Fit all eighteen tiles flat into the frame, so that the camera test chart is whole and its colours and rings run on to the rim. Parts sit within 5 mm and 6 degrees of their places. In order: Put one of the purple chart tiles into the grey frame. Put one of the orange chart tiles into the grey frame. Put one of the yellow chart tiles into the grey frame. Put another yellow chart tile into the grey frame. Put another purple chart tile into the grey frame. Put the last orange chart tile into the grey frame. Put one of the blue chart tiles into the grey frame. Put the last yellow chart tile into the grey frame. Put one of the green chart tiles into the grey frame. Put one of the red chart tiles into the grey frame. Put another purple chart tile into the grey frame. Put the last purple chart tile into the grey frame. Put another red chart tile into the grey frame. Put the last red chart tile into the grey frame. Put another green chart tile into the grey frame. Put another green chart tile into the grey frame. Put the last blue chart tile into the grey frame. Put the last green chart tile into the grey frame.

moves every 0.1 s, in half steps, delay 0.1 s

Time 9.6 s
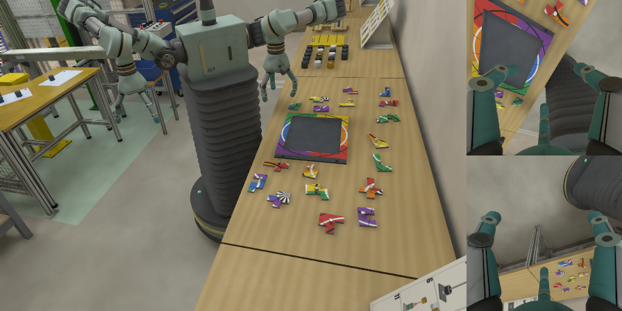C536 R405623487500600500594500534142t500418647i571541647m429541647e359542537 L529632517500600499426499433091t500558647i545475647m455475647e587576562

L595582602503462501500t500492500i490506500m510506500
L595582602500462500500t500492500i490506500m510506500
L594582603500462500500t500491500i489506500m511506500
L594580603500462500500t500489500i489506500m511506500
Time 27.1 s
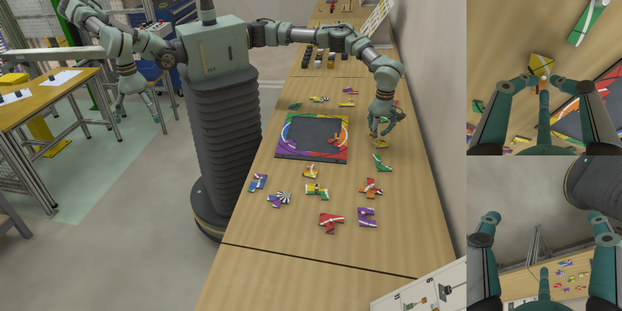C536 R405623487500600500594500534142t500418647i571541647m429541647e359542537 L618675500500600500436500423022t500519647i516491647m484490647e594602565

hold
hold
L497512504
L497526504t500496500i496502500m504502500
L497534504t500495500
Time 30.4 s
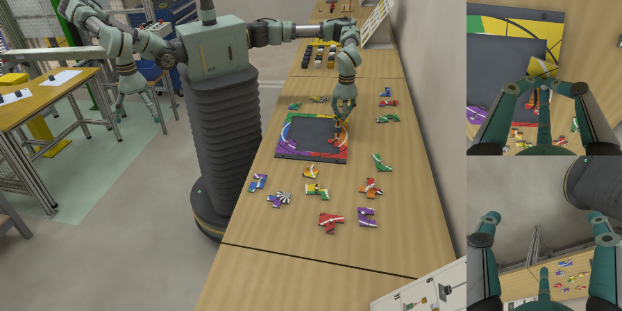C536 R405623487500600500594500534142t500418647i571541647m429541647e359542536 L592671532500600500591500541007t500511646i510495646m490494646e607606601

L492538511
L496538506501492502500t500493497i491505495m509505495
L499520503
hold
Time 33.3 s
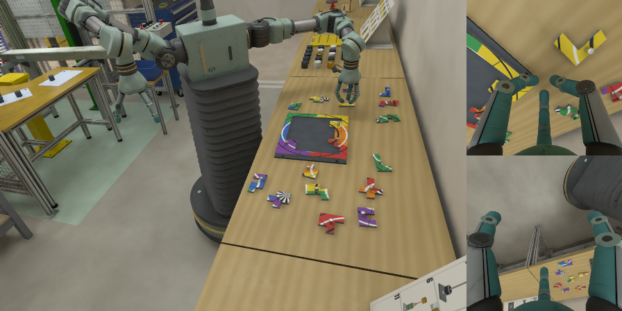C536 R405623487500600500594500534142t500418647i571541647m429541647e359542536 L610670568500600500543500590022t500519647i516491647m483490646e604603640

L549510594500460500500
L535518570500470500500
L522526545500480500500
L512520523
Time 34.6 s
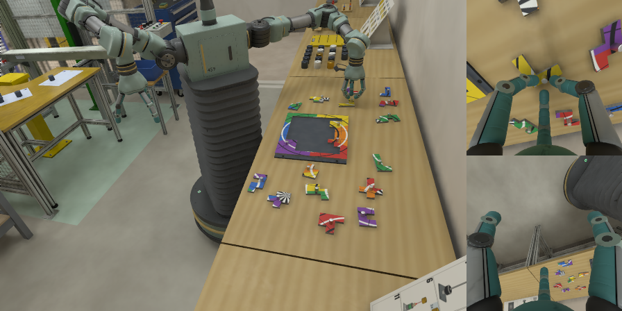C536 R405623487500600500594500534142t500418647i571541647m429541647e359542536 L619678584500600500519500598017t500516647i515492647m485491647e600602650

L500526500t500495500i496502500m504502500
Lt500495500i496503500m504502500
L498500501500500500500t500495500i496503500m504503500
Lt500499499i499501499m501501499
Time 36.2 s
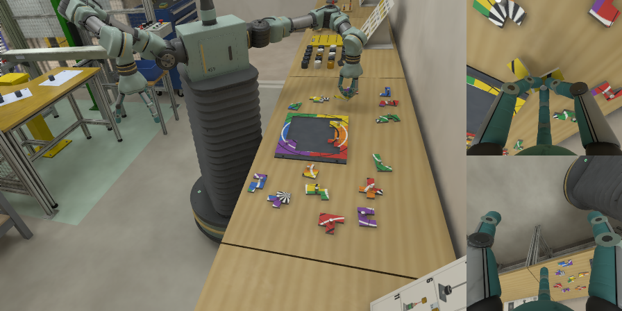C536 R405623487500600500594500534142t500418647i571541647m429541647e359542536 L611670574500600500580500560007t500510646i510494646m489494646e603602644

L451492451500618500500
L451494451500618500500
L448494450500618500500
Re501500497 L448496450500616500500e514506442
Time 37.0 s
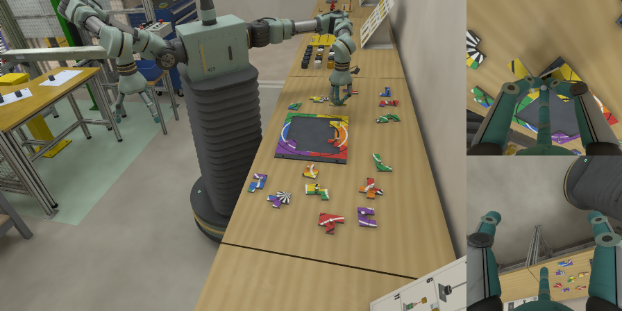C536 R405623487500600500594500534142t500418647i571541647m429541647e359542536 L595669558500600500580500440007t500510646i510494646m489494646e607605628

L449504452500618500500
L451504451498616501500
L454504452500610500500
L458504456498602501500
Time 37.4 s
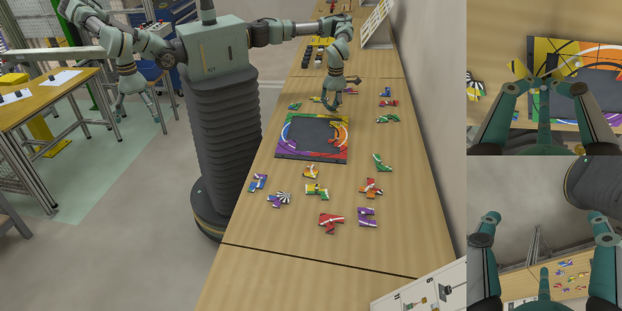C536 R405623487500600500594500534142t500418647i571541647m429541647e359542536 L586671548500600500515500401007t500510646i510494646m489494646e608606615

L464502464500584500500
L472506476498562501500
L482522487500538500500t500491495m513507492
L490540494498520501500
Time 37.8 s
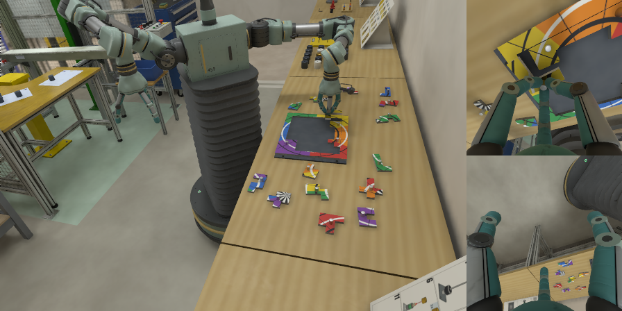C536 R405623487500600500594500534142t500418647i571541647m429541647e359542536 L581672543500600500476500403007t500510646i510494646m489494646e608606609

L496536500500508500500
L498520501
hold
hold
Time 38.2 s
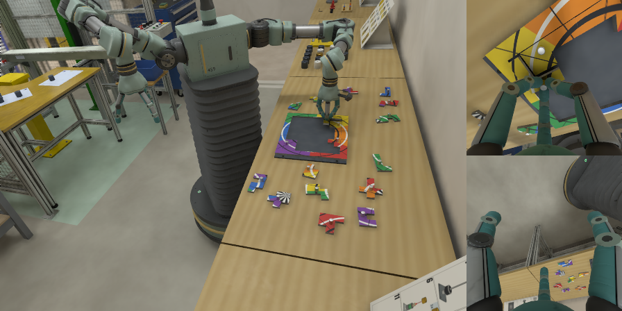C536 R405623487500600500594500534142t500418647i571541647m429541647e359542536 L581677543500600500470500404007t500510646i510494646m490494646e608608607

hold
L498500501
L500502500500498500500
L500508500
L501514502
L501514502
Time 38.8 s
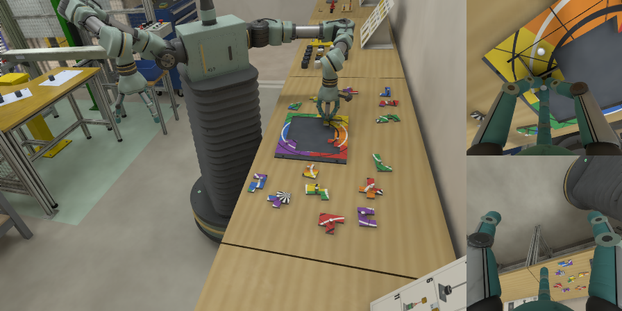C536 R405623487500600500594500534142t500418647i571541647m429541647e359542536 L581678542500600500471500404007t500510646i510494646m490494646e607609607

L503510501
L503504501
hold
hold
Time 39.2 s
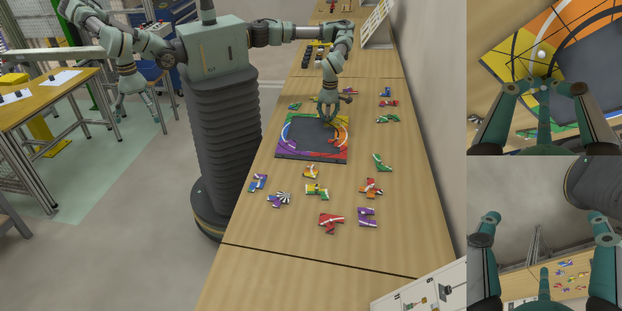C536 R405623487500600500594500534142t500418647i571541647m429541647e359542536 L581680542500600500471500404007t500510646i510494646m490494646e607610607

hold
Lt500493497i490506494m510505495
L500500500t500498499i497502498m503502498
Lt500501500i501500500m499500500
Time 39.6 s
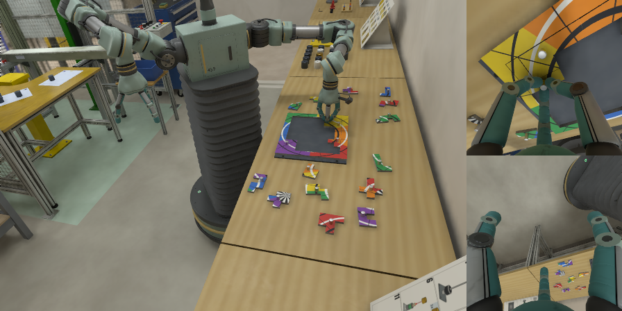C536 R405623487500600500594500534142t500418647i571541647m429541647e359542536 L581680542500600500471500404007t500511646i510494646m490494646e607610607

L498496501t500502500i502499500m498499500
L499480503t500503500i503498500m497498500
L500462504t500504500i503498500m497498500e502482504
L508450516t500505500i504497500m496498500e504476521
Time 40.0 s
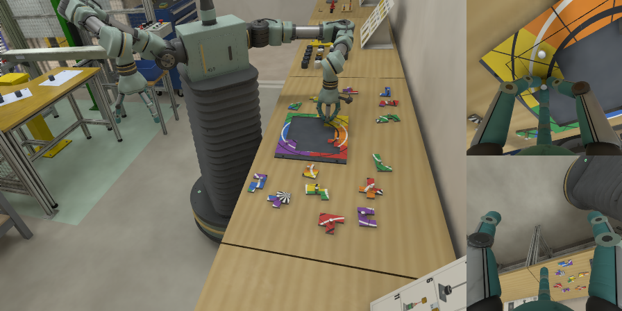C536 R405623487500600500594500534142t500418647i571541647m429541647e359542536 L581679542500600500471500404013t500514646i513493646m487492646e607609607

L519450533500498500500t500505500e503476538
L535460561e502480568
L550472582500496500500
L563480605500496500500
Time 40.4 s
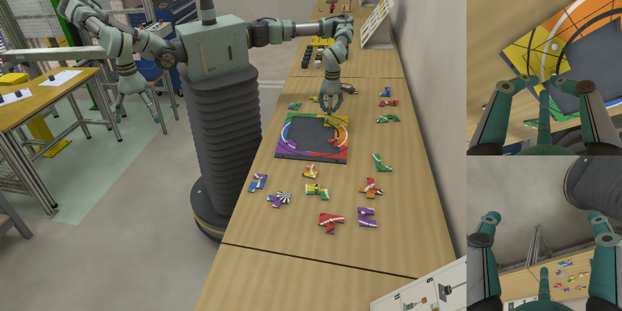C536 R405623487500600500594500534142t500418647i571541647m429541647e359542536 L586671550500600500472500404022t500519646i516490646m484491646e608605617

L570484615500496500500
L574486622500496500500
L574490622500496500500
L575494624500496500500
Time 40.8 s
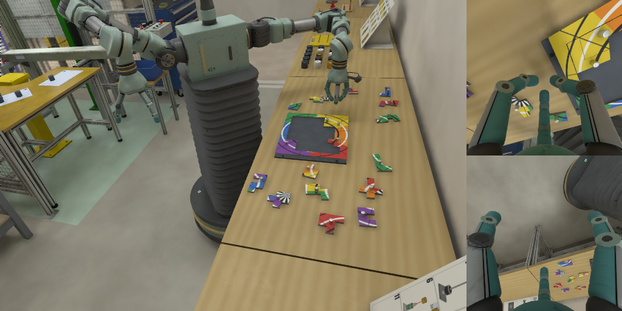C536 R405623487500600500594500534142t500418647i571541647m429541647e359542536 L597669567500600500474500403022t500519646i516490646m484491646e606604634

L577496623502496499500
L577500623502496499500e455496603
L575502624502496499500e453498590
L575508624500496500500
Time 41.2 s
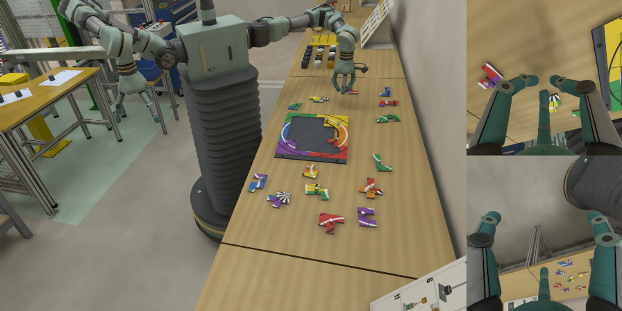C536 R405623487500600500594500534142t500418647i571541647m429541647e359542536 L612670591500600500477500403022t500519646i516490646m484491646e596602659

L573510620499496498500
L567512612499496498500
L557512597501496497500
L542518571e481502525
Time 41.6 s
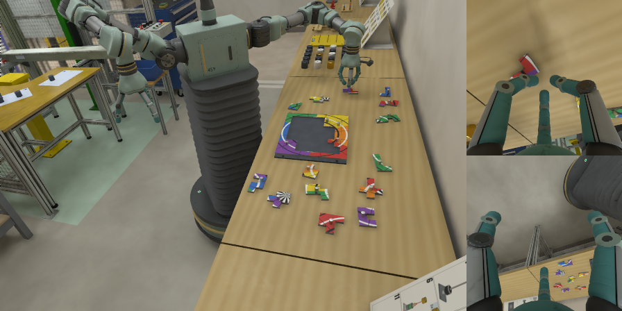C536 R405622487500600500594500534142t500418647i571541647m429541647e359542536 L624672610500600499479499402022t500519646i516490646m484491646e588601670

L528524547502498499500
L514520524
hold
hold
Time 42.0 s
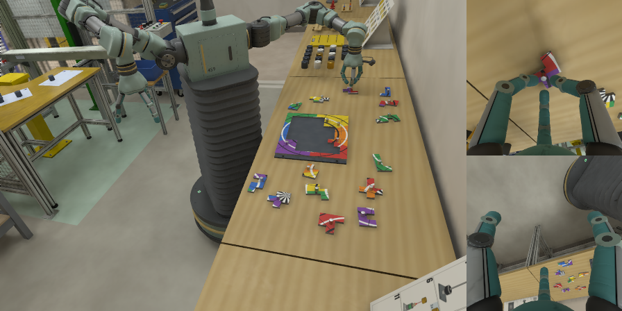C536 R405623487500600500594500534142t500418647i571541647m429541647e359542536 L627675616500600500480500402022t500519646i516490646m484491646e587602671

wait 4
L497496499
hold
hold
hold
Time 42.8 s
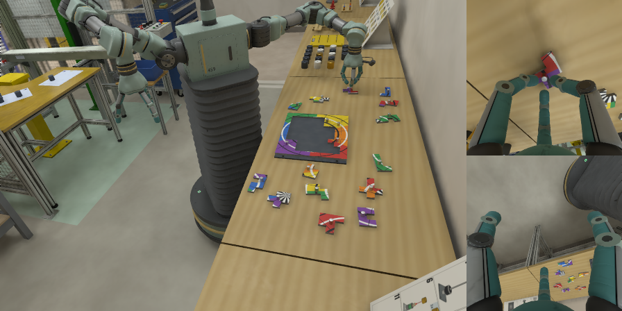C536 R405623487500600500594500534142t500418647i571541647m429541647e359542536 L627675616500600500480500402022t500519646i516490646m484491646e587602672

L498512501
L498526501t500497500i497502500m503501500
L498534501t500496500
L498530501t500496500i496502500m503502500
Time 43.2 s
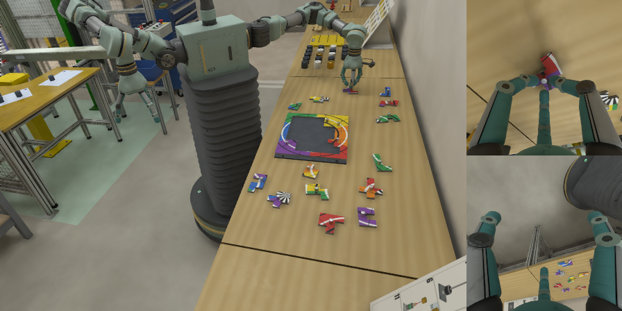C536 R405623487500600500594500534142t500418647i571541647m429541647e359542536 L627679616500600500480500402018t500517646i514491646m485491646e588602671

L498518501t500496500i496503500m503502500
Lt500496500i496503500m503502500
Lt500496500i496503500m503502500
Lt500496500i496502500m504502500
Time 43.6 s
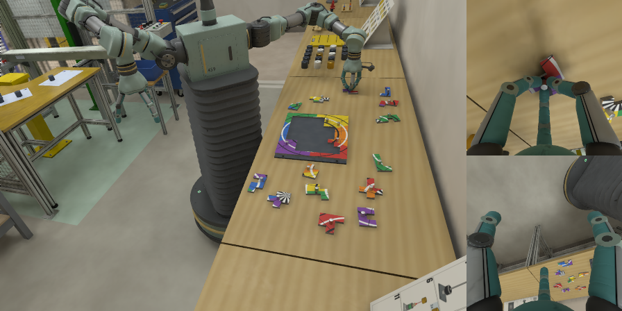C536 R405623487500600500594500534142t500418647i571541647m429541647e359542536 L627682615500600500480500402011t500513646i511494647m488493646e588603670

Lt500499500i498501499m501500500
L499496503t500496498i493504496m506503497
L499486503t500492495i488507492m511506493
L497472499t500490494i486508491m513508491
L488452486m512507492e499496503
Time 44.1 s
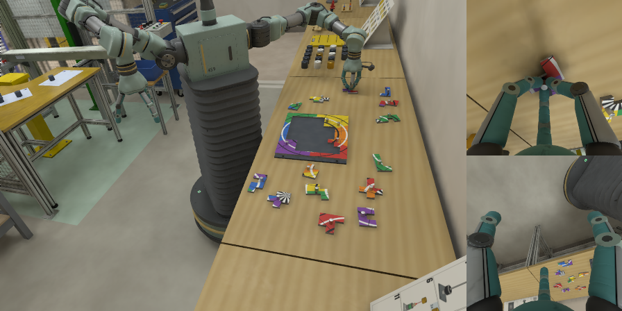C536 R405623487500600500594500534142t500418647i571541647m429541647e359542536 L627681616500600500480500402007t500511646i510495646m489494646e588603671

L477440467t500494497i491505495m508505496
L459442440500502500500
L444456414
L431472393500504500500
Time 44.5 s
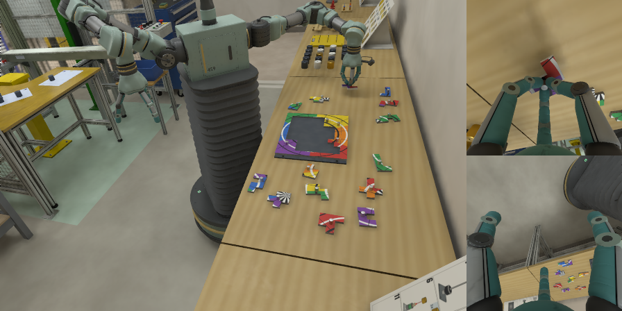C536 R405623487500600500594500534142t500418647i571541647m429541647e359542536 L622671607500600500480500402007t500511646i509495646m489494646e590601668

L423480380
L418486375
L416488372498502501500
L417490374498504501500
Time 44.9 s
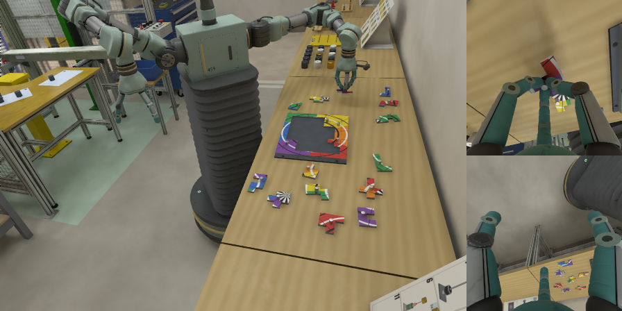C536 R405623487500600500594500534142t500418647i571541647m429541647e359542536 L611669589501600500478500402007t500511646i509495646m489494646e596601659

L416490372
L416492372500504500500
L416494372
Re501502497 L417496374500504500500e528506350
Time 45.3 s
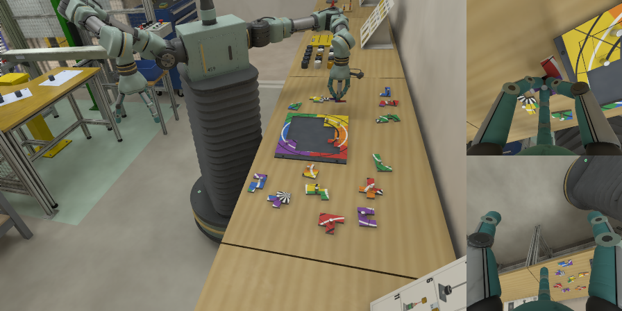C536 R405623487500600500594500534142t500418647i571541647m429541647e359542536 L595668564500600500476500403007t500511646i509495646m489494646e606604633

L417496374
L419498373498504501500
L417500374
L417504374498504501500
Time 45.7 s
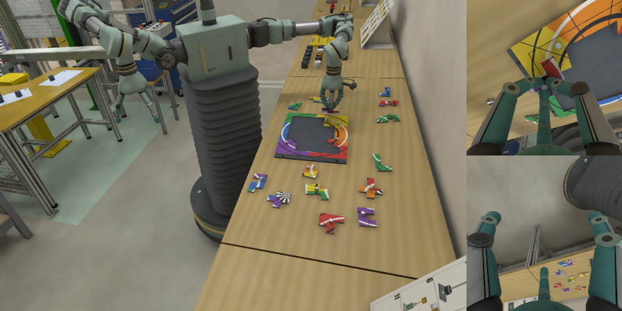C536 R405623487500600500594500534142t500418647i571541647m429541647e359542536 L583668545500600500474500403007t500511646i509495646m489494646e608604614

L417504374
L416506372500504500500
L417506374
L422508378498504501500
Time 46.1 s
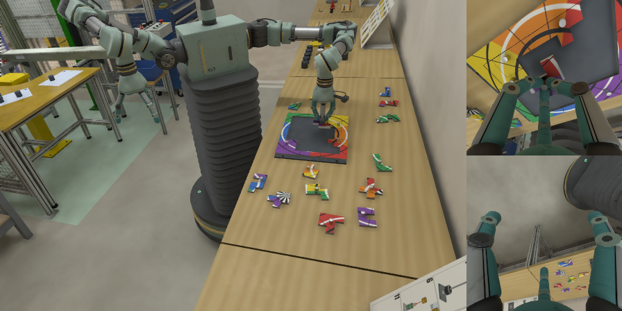C536 R405623487500600500594500534142t500418647i571541647m429541647e359542536 L568670520500600501472501404007t500511646i509495646m489494646e602606581

L430506390m509505494
L442506410497502499500t500492496i490506494m511506493
L456506435t500491495i489506493m512507492
L474524461t500494497i492504496m508505496
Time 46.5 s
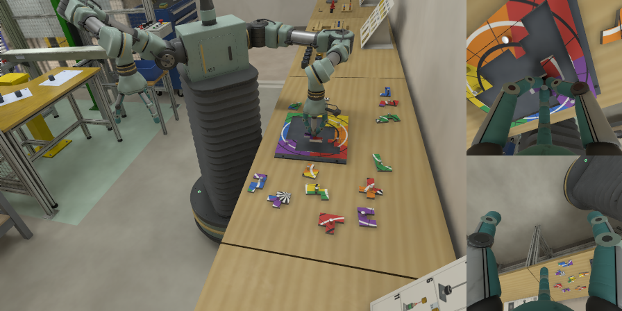C536 R405623487500600500594500534142t500418647i571541647m429541647e359542537 L557671503500600501471501404007t500511646i510495646m490494645e593608564

L487540482
L496538496
hold
hold
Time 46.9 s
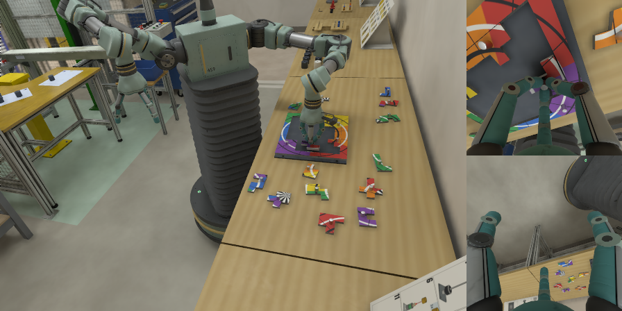C536 R405623487500600500594500534142t500418647i571541647m429541647e358542537 L555677501500600500471500404007t500511646i510495646m489494646e591611561

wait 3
L501498502
L504498503
hold
hold
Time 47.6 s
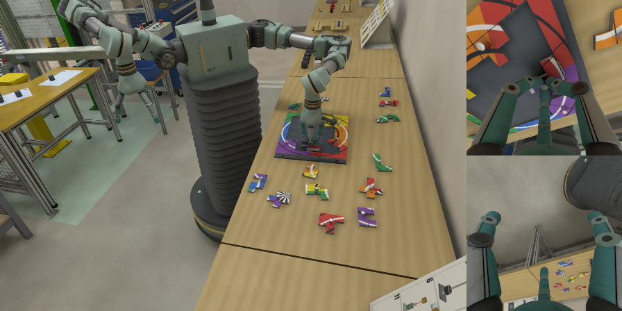C536 R405623487500600500594500534142t500418647i571541647m429541647e358542537 L556677501500600500471500404007t500511646i510495646m489494646e591611561

hold
L501500502
L501504502500498500500
L501508502
L501512502
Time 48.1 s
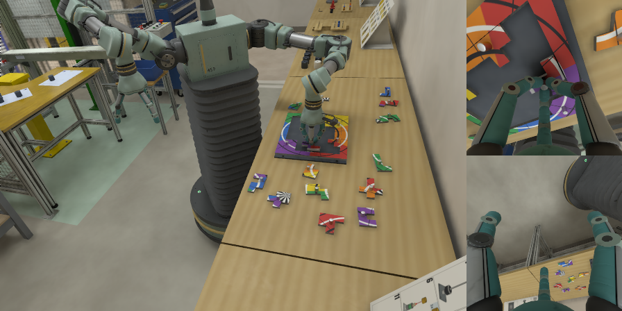C536 R405623487500600500594500534142t500418647i571541647m429541647e358542537 L556678501500600500472500404007t500511646i510495646m489494646e591612561

L501510502
L500508500t500495498i494503497m507504497
L500504500t500498499i498501499m502501499
L498504501t500501500i501500500m499500500
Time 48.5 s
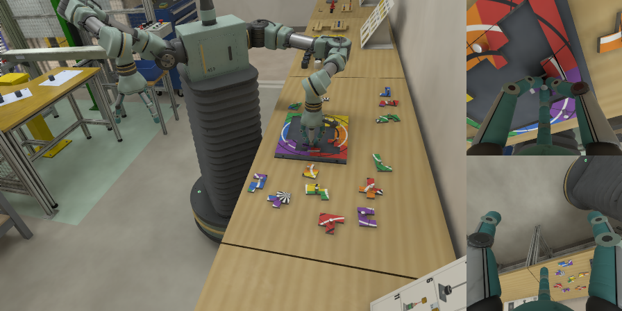C536 R405623487500600500594500534142t500418647i571541647m429541647e358542537 L556680500500600500472500404008t500512646i510495646m489494646e591613561

Lt500502500i502499500m498499500
L499496503t500503500i503498500m497498500
L501480502t500504500i504498500m496498500
L500462500500502500500t500505500i505497500m497498500
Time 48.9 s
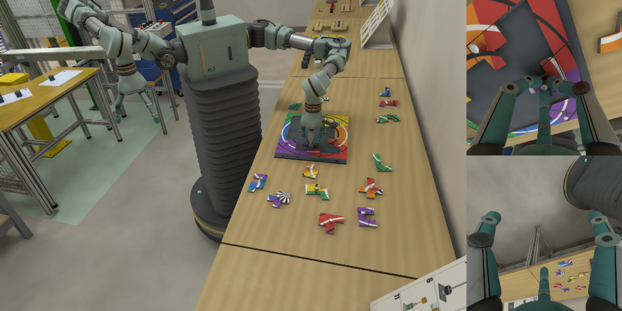C536 R405623487500600500594500534142t500418647i571541647m429541647e358542537 L556680500500600500472500404012t500514646i512494646m487493646e591613561

L496450487500510500500
L490450471500522500500m499499500
L482462442500540500500
L477476418500554500500m499499500
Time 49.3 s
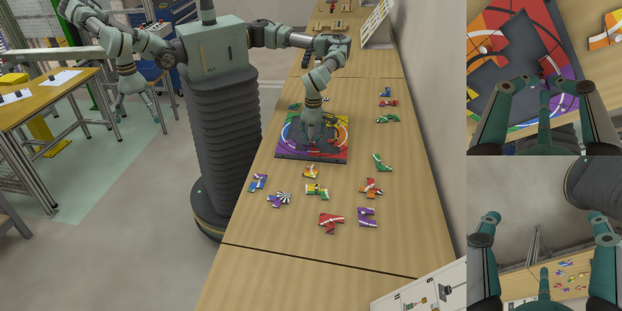C536 R405623487500600500594500534142t500418647i571541647m429541647e358542537 L555673497500600500465500406021t500519646i517491646m484491646e589608557

L471490396500568500500
L468496386500574500500
L468500391498574501500
L472504407498566501500
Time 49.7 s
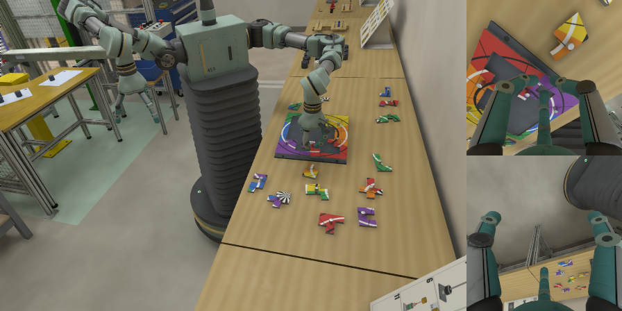C536 R405623487500600500594500534142t500418647i571541647m429541647e359542537 L550671480500600501432501427022t500519646i517491646m483490646e574605543

L480514432497550499500
L488522457497532499500
L496522479497516499500
L499512494
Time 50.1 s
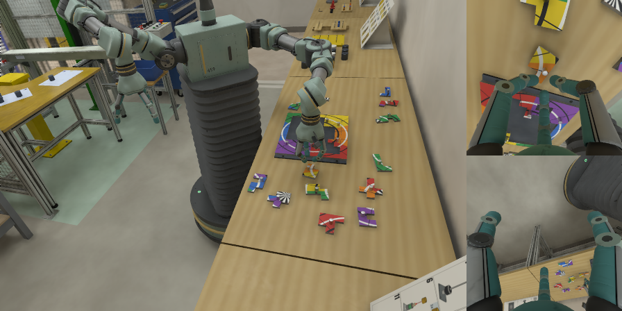C536 R404623487500600500594500534142t500418647i571541647m429541647e358542537 L547673468500600501415500447022t500519646i517491646m483490646e565605536

L500502500
hold
L501498502500500500500
hold
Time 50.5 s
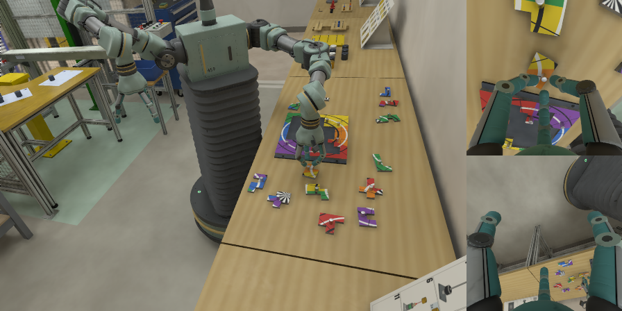C536 R405623487500600500594500534142t500418647i571541647m429541647e358542537 L546675467500600500414500450022t500519646i517491646m483490646e564607535

L500498504
L500506504
L501518506
L503530505t500496500i496502500m504502500
